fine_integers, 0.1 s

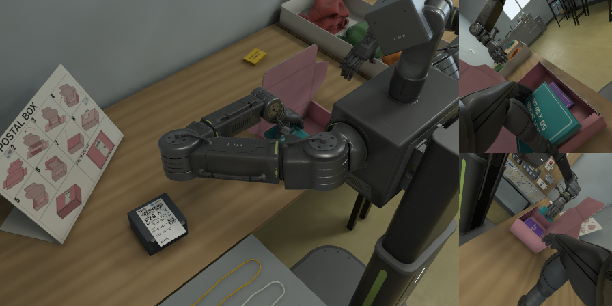R 363 -364 142, 0 3 -100, -1 100 3, 81, tips 13 -30 91, 17 109 91, 3 109 92, -11 110 89, -26 104 71. L 334 4 110, -1 -2 -100, 1 100 -2, 81, tips 13 15 101, 17 -94 102, 3 -92 104, -10 -92 101, -23 -86 87. Base. Camera -261 759 1076, 50 -44 -74, -66 -76 1
36281,-36439,14220,228,-31381,-543,8060,1268,-3035,9080,1729,10901,9125,312,10902,9184,-1052,10998,8861,-2565,10440,7082,33404,353,10966,-180,-31354,291,8060,1259,1523,10085,1737,-9392,10186,346,-9222,10375,-1028,-9199,10137,-2345,-8599,8682,0,0,0

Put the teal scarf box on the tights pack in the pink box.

36275,-36445,14219,225,-31382,-569,8060,1273,-3048,9073,1728,10898,9128,316,10904,9179,-1049,11000,8856,-2566,10476,7102,33237,-6805,11010,-80,-31392,460,8060,967,774,10256,1736,-8749,10452,429,-8635,10487,-1036,-8566,10311,-2338,-8605,8722,14,-10,-2
